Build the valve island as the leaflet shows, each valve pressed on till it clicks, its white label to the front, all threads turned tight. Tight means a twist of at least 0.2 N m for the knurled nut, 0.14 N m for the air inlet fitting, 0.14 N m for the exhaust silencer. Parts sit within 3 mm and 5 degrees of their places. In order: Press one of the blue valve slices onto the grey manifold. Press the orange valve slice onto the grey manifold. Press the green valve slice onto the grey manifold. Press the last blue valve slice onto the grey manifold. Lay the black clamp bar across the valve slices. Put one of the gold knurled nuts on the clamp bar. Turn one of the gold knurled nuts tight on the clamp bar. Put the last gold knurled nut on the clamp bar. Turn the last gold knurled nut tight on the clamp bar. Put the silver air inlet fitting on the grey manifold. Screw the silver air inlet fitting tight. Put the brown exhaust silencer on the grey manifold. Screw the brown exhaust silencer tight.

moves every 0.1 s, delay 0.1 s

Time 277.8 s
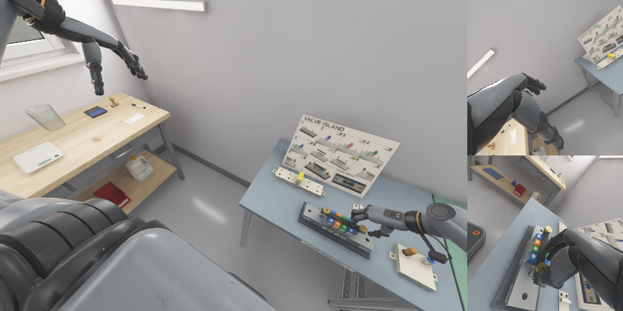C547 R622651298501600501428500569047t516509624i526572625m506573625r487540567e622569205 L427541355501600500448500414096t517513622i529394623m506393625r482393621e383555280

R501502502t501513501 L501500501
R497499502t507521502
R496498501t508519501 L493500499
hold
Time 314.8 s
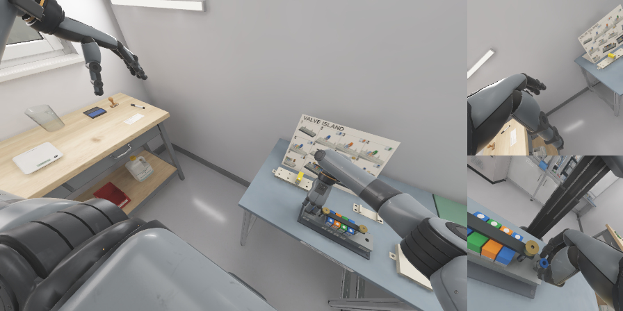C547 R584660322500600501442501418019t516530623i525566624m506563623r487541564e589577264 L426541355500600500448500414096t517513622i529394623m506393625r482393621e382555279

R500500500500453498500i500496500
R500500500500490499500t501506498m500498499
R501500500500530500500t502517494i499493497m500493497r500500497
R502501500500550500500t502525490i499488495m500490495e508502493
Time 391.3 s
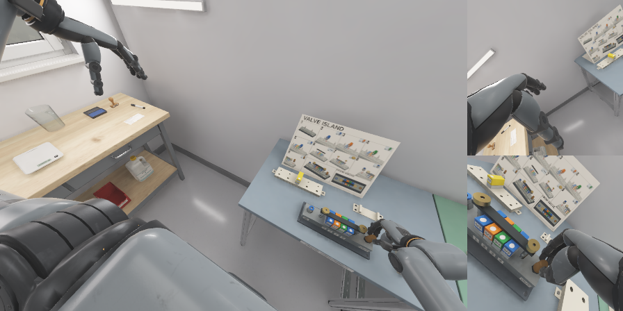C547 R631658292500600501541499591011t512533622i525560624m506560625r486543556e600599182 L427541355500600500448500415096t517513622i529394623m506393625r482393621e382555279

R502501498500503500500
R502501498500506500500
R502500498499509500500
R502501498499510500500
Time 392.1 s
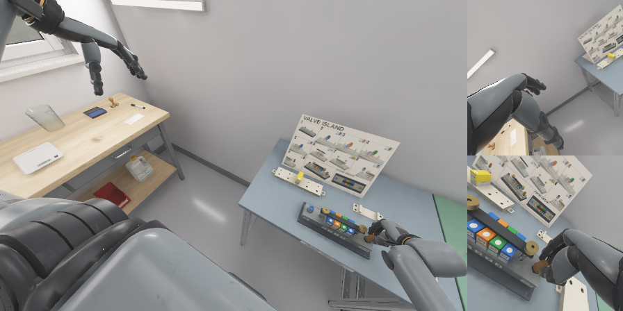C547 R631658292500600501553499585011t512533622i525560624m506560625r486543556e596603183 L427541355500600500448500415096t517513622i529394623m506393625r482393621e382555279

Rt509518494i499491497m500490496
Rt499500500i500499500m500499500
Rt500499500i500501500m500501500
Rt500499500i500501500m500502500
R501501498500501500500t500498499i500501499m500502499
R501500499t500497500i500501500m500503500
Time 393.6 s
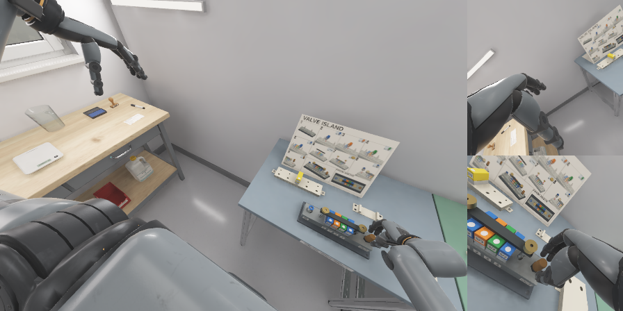C547 R631658292500600501554499584032t516523624i526570625m506571625r487540566e596603183 L426541355500600500448500415096t517513622i529394623m506393625r482393621e382555279

R499500500
R499500501
hold
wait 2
R500498500
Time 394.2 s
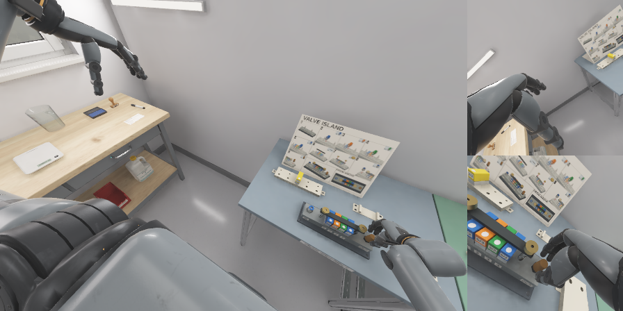C547 R631658292500600501554500584032t516523624i526570625m506571625r487540567e596603183 L427541355500600500448500415096t517513622i529394623m506393625r482393621e382555279

R500494500
R500489500
R500484500t500499500i500501500m500501500
R500479500
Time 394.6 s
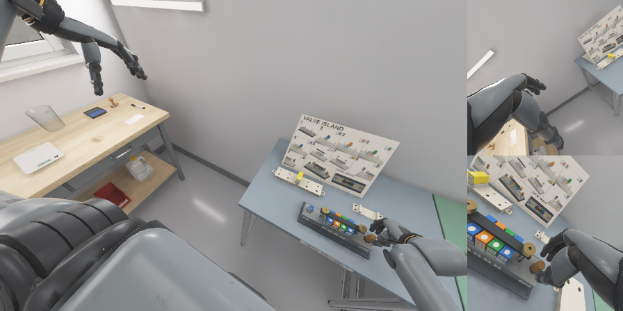C547 R631655292500600501554499584032t516523624i526570625m506571625r487540567e596602183 L426541355500600500448500415096t517513622i529394623m506393625r482393621e382555279

R500475500t500498500i500502500m500502500
R500472500t500498500i500503500m500502500
R500471500i500502500
R500471500t501496500i500504500m500504500
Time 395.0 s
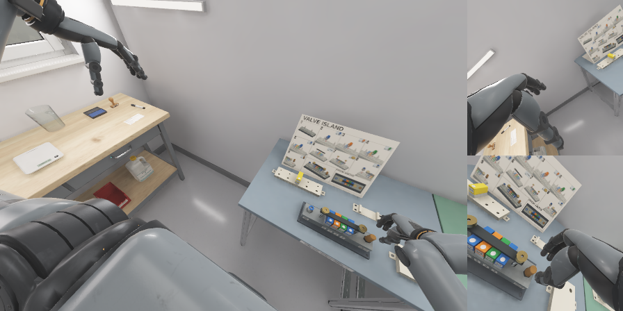C547 R631644292500600501554499584036t516521624i526573625m506573625r487540567e599599182 L426541355500600500448500415096t517513622i529394623m506393625r482393621e382555279

R500472500t501498500i500501500m500502500
R500474500t500495500i500504500m500505500
R500476500t500498500i500501500m500501500
R500480500t500495500i500505500m500504500
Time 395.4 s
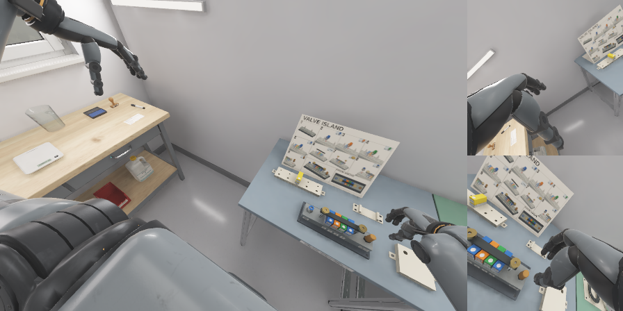C547 R631633292500600501554499584043t517517624i526576625m506577625r487540567e602596182 L426541355500600500448500415096t517513622i529394623m506393625r482393621e382555279

R500485500t500499500i500502500m500501500
R500489500t500497500i500503500m500503500
R501493500
hold
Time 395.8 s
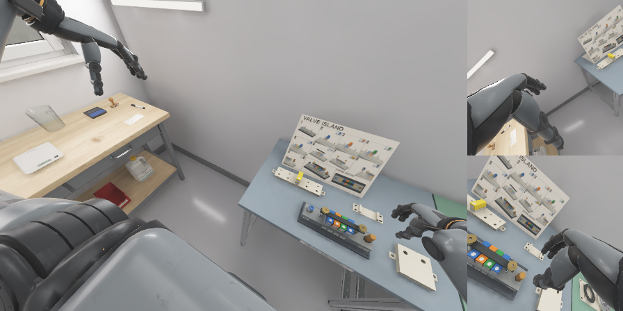C547 R631627292500600501554499584049t517514624i527580625m506580625r487540567e604594182 L426541355500600500448500415096t517513622i529394623m506393625r482393621e382555279

R500499500
hold
hold
hold
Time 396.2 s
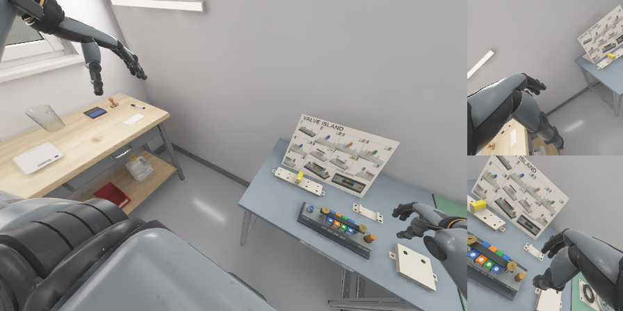C547 R631626292500600501554499584051t517513624i527580625m506580625r487540567e604594182 L426541355500600500448500415096t517513622i529394623m506393625r482393621e382555279

hold
hold
hold
hold
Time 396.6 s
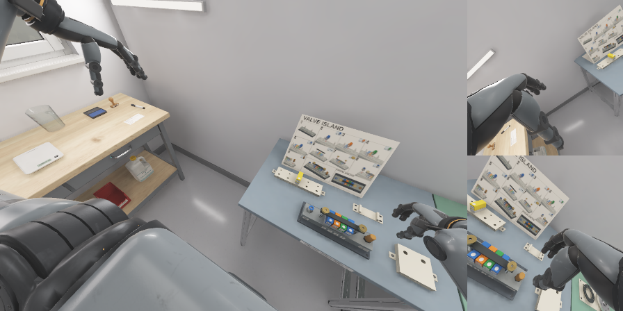C547 R631626292500600501554499584051t517513624i527580625m506580625r487540567e604594182 L426541355500600500448500415096t517513622i529394623m506393625r482393621e382555279

done
